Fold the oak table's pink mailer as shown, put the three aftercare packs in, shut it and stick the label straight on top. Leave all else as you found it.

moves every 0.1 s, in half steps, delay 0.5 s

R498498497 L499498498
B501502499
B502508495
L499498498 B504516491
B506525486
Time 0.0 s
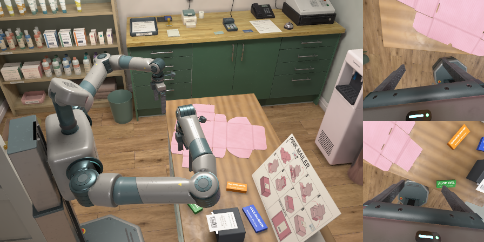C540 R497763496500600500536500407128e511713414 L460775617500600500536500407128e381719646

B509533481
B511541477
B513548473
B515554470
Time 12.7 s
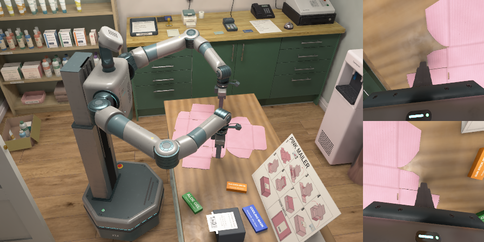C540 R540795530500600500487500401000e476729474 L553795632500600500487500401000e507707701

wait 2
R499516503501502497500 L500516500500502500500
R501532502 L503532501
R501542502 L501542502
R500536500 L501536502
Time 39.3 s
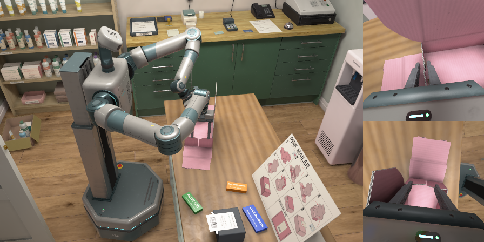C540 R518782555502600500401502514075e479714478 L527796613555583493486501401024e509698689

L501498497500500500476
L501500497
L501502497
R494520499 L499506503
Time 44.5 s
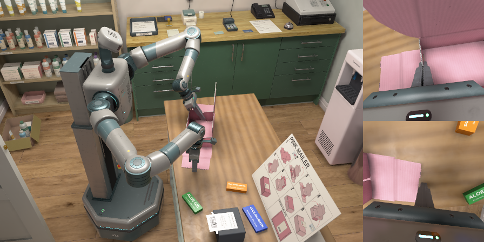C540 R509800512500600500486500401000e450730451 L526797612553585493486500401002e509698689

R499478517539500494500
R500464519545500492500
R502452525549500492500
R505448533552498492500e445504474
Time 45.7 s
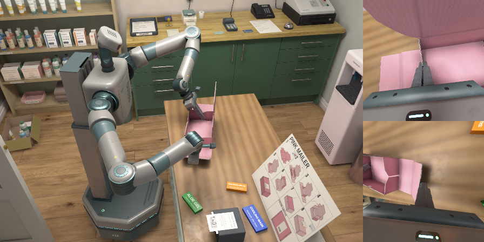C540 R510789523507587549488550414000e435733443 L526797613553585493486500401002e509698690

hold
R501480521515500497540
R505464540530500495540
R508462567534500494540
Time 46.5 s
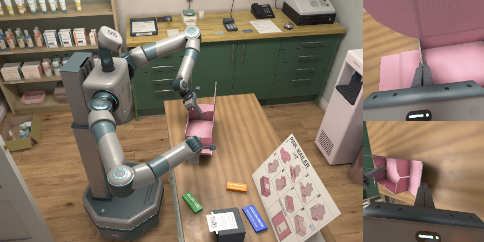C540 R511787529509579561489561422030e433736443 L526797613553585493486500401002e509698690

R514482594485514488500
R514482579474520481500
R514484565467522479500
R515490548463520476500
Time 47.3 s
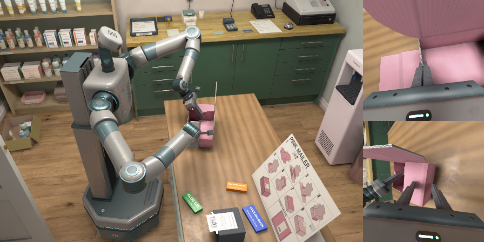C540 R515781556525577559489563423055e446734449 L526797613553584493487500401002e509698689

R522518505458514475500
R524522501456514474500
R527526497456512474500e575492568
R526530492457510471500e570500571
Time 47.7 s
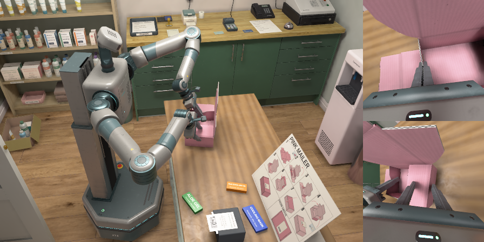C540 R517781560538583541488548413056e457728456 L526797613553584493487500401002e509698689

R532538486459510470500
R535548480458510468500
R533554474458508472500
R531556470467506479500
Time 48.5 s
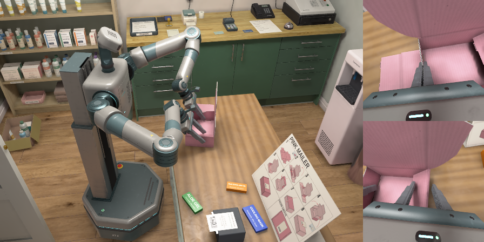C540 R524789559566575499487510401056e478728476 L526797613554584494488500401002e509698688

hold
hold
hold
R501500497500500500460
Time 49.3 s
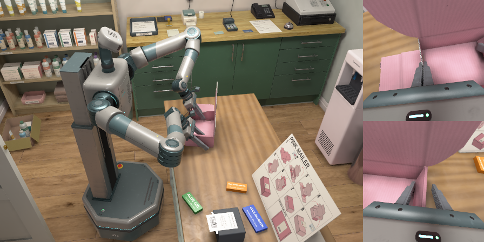C540 R528796555570571491486501401056e480733478 L526797613554584494488500401002e509698688

R499498498
hold
hold
L498498501500500500500
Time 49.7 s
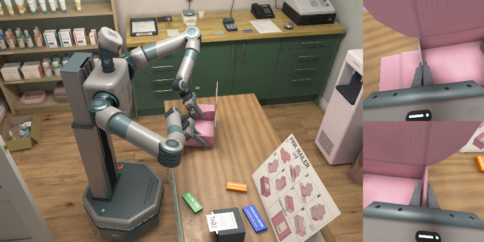C540 R528797555570571491487501401010e479733478 L526796613554584493488500401002e509699689

hold
hold
hold
hold
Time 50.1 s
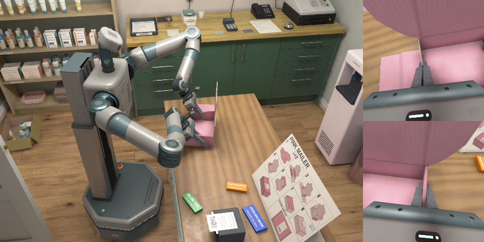C540 R528797555570571491487500401009e480733478 L526796613554584493487500401002e509699689

R500498500500502500500
R500498500 L498498501500500500500
hold
hold
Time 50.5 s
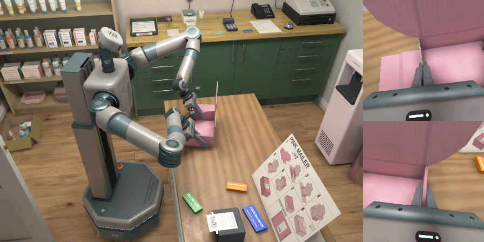C540 R528797555570571491487500401008e480733478 L527796613554584493488499401002e509699689

hold
R502498499499504484509 L497498499500500500512
R503500498498504471500 L496492501501502502500
R503510501497500466500 L484462501504504514500
R503520501496500469500 L473426503505504523500
R503524501496500476509 L467394505505502530500
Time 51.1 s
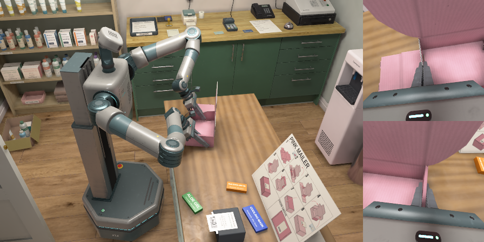C540 R528797555570571491487500401008e480733478 L527796613554584493488499401002e509699689

L468384514505502533500e444406542
L485406543505502537500
R502526496 L504438579506502542500
R502526496495502482500 L519474609505500544500
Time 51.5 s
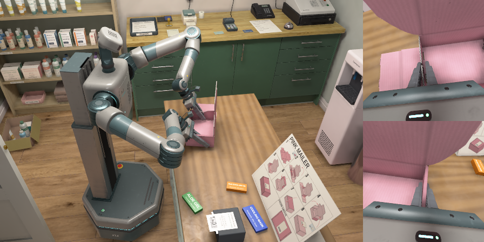C540 R529796555576564490486501401009e480736479 L526794613551585493487500401014e507694691

L526498624504500543500
R502518496495502489500 L527518628505500537500
R501512494498502497500 L525534629505500530500e468550586
R499508496 L524544628505500523500e468548576
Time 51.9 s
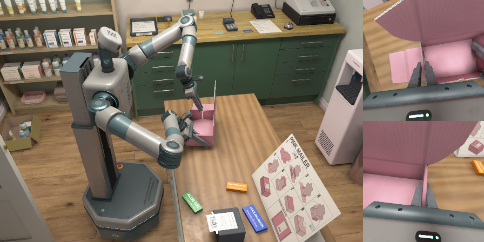C540 R529796555578562491487501401009e480737479 L521777617535594496486501401014e498682701

R499504496496502493500 L522550622505500518500e472548566
L516564597504500514500e484550549
L511576572502500511500e495550532
L505564540
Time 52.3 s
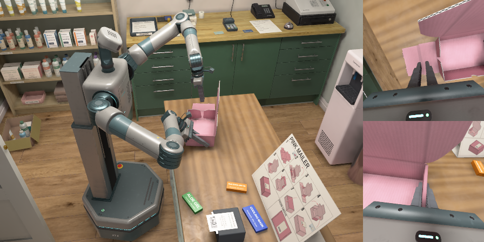C540 R529796555577563491487502401010e480736479 L526777636513599498486499401014e492689718

L502536518
hold
L497502499502500499500
L499500498
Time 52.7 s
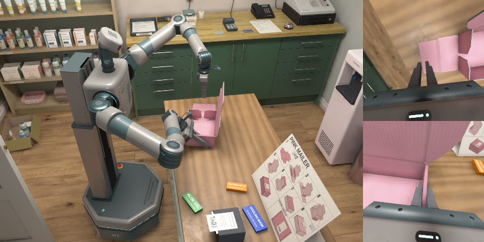C540 R529796555576564490487501401009e480736479 L529786655502600499486500401014e488697728

hold
R501512497497502488500
R503522498497502481500e509526518
R503528498496502476500e512526518
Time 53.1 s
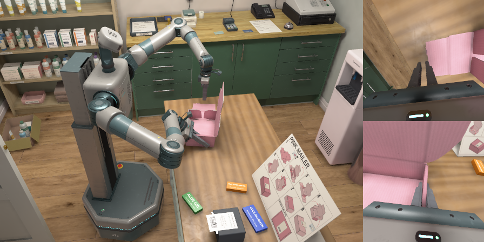C540 R529796555576564490487501401009e480736479 L530792659500600500486500401014e488700729

Re511530521
hold
hold
hold
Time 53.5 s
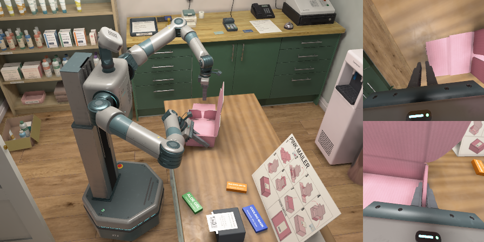C540 R529796555577564490487501401010e480736479 L530792659500600500486500401014e488700729

hold
R501526494494502487500
R500516493497502495500
R500508493496502498500
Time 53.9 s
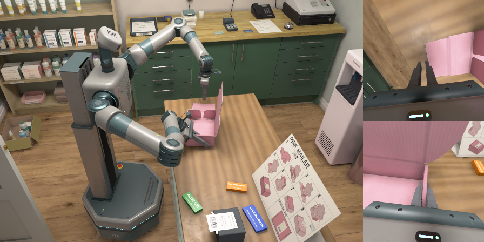C540 R529796555578562491487502401010e480734479 L530792659500600500485500401014e489700728

hold
R499500496
hold
hold
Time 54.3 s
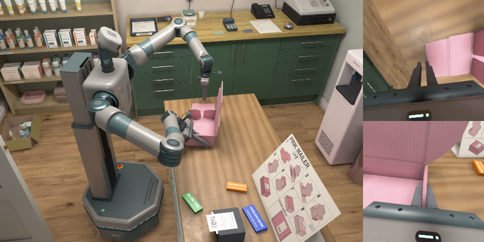C540 R529796556577563491487502401010e480734479 L530792659500600500486500401014e489700728

hold
R502512496498502489500
R502518496496502483500
R503526498496502479500e518512524
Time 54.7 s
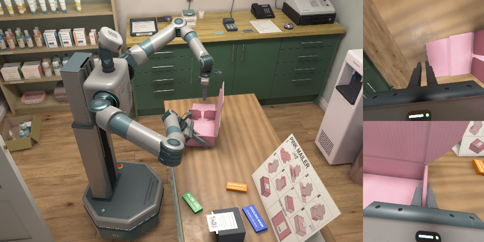C540 R529796555577563490487501401010e481734480 L530792659500600500486500401014e488700729

R503532498494502476500e531490540
R504532495e530490542
R503532493494502476500e524512537
R502534492e517536527
hold
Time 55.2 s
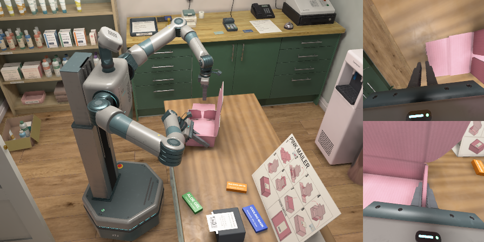C540 R529796555577563490487501401010e481733480 L530792659500600500486500401014e488700729

hold
hold
hold
hold
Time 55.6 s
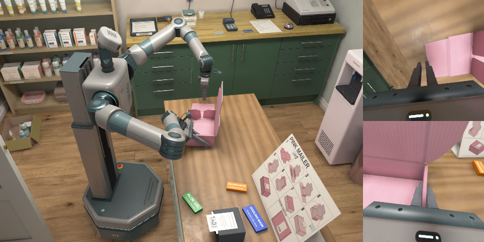C540 R529796556579561492488502401010e483726482 L529792659500600500485500401014e489700728

hold
hold
hold
hold
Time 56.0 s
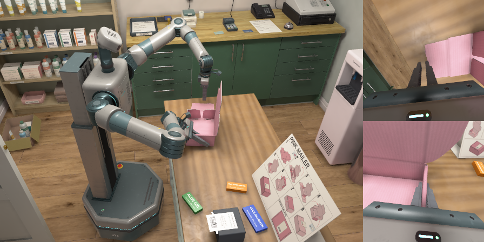C540 R529796556579561492488502401010e483726482 L530792659500600500486500401014e489700728

hold
hold
hold
hold
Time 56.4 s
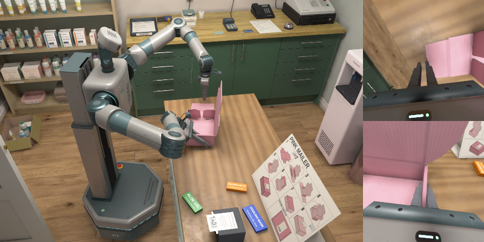C540 R529796556579561492488502401010e483726482 L530792659500600500486500401014e489700728

hold
hold
R501536490494506483509
hold
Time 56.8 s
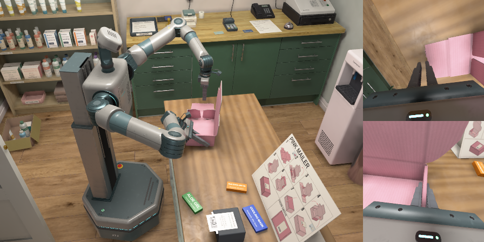C540 R529796556579561492488502401010e483726482 L530792659500600500486500401014e489700728

hold
R500542486488506482500e523542535
R500546481484504479500e527532542
R500548478482504480500
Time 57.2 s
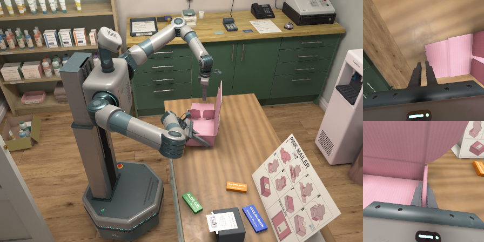C540 R529796556579561492488502401010e483726482 L530792659500600500486500401014e488700728

hold
hold
hold
hold
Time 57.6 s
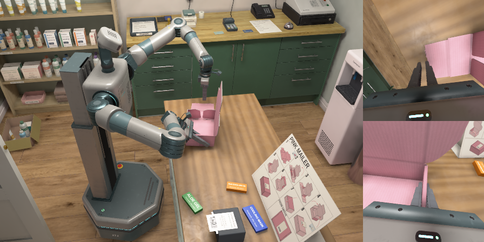C540 R529796556579561492488502401010e483724483 L530792659500600500486500401014e488700728

hold
hold
hold
hold
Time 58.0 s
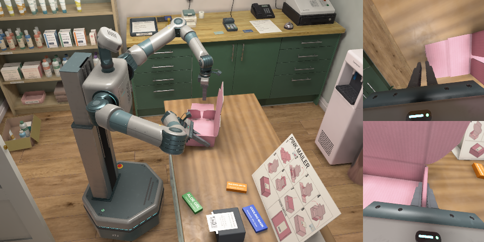C540 R530796556579560491489500401010e484722484 L530792659500600500486500401014e489700728

hold
hold
hold
hold
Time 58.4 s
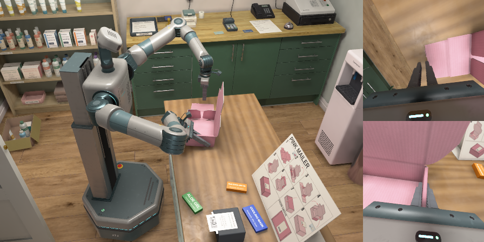C540 R530796556579560491489500401010e484722484 L530792659500600500486500401014e488700728

hold
hold
hold
hold
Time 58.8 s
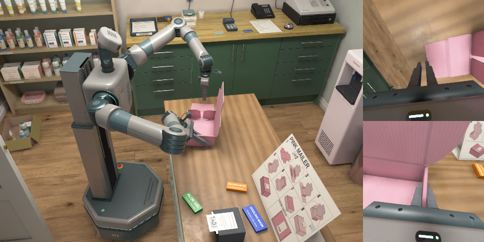C540 R530796556579560491490500401010e484722484 L530792659500600500486500401014e488700728

hold
hold
hold
hold
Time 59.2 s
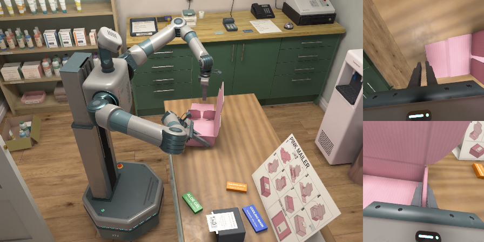C540 R530796556579560491490500401010e484722484 L530792659500600500486500401014e488700728

hold
hold
hold
hold
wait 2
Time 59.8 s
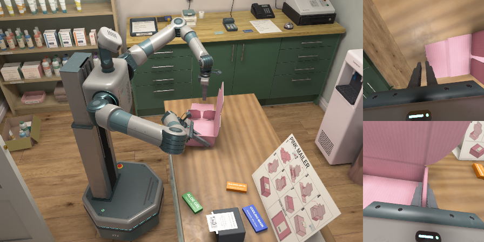C540 R530796556579560491490500401010e484722484 L530792659500600500486500401014e488700728

hold
hold
hold
hold
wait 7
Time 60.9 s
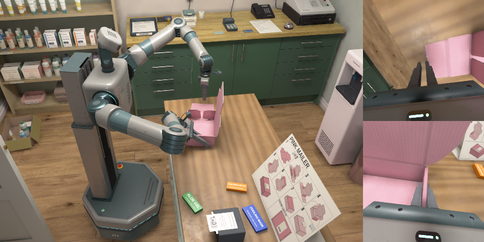C540 R530796556579560491490500401010e484722484 L530792659500600500486500401014e488700728

hold
hold
hold
hold
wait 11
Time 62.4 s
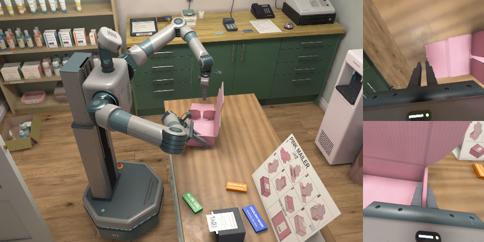C540 R530796556579560491490499401010e484722484 L530792659500600500486500401014e488700728

R493550478489508483490
hold
hold
hold
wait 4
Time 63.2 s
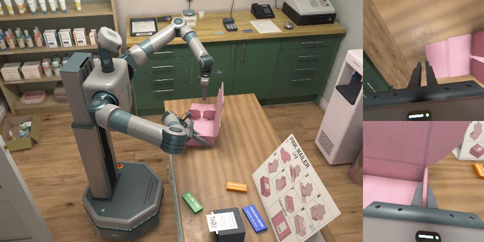C540 R530796556579560491489499401009e484722484 L530792659500600500486500401014e488700728

hold
R494550480491508482509
R493550478
hold
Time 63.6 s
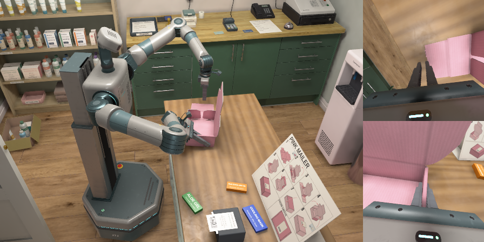C540 R530796556579560492490499400009e484722484 L530792659500600500486500401014e488700728

R494550480490508480509
hold
hold
R493550478489510483500
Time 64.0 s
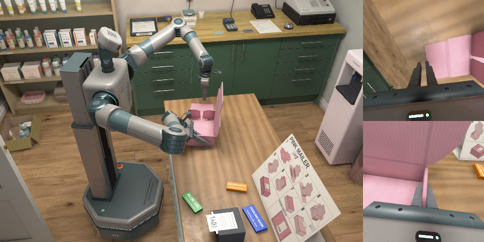C540 R530796556579560492490499401010e484722484 L530792659500600500486500401014e488700728

hold
hold
hold
R497538485492508488500
